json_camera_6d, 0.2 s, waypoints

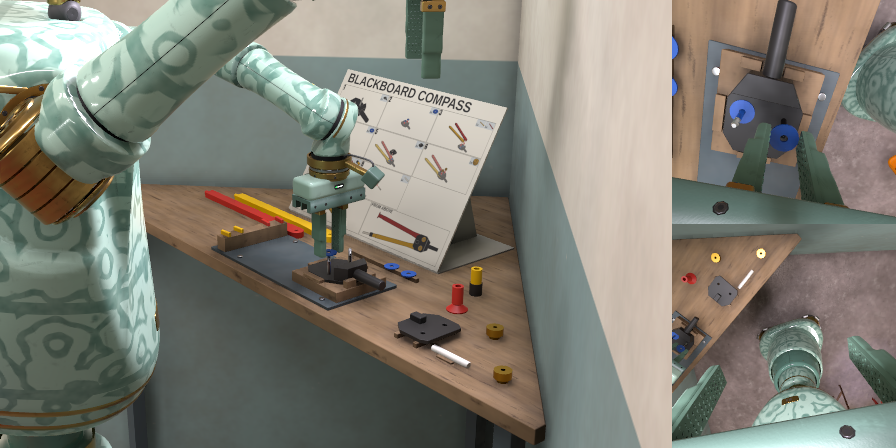R 99 -192 1177, -1 94 34, 8 34 -94, 110. L -11 36 1626, -1 94 35, -77 22 -60, 25. Base. Camera 662, 0 -94 -34
{"right": {"position": [0.099, -0.192, 1.177], "rotation": [0.997, -0.020, 0.077, 0.079, 0.336, -0.938], "gripper": 0.110}, "left": {"position": [-0.011, 0.036, 1.626], "rotation": [0.638, 0.270, -0.721, -0.770, 0.216, -0.600], "gripper": 0.025}, "base": [0.000, 0.000, 0.000]}

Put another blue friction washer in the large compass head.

{"right": {"position": [0.099, -0.192, 1.177], "rotation": [0.997, -0.020, 0.077, 0.079, 0.336, -0.938], "gripper": 0.110}, "left": {"position": [-0.011, 0.041, 1.628], "rotation": [0.638, 0.270, -0.721, -0.770, 0.216, -0.600], "gripper": 0.017}, "base": [0.000, 0.000, 0.000]}
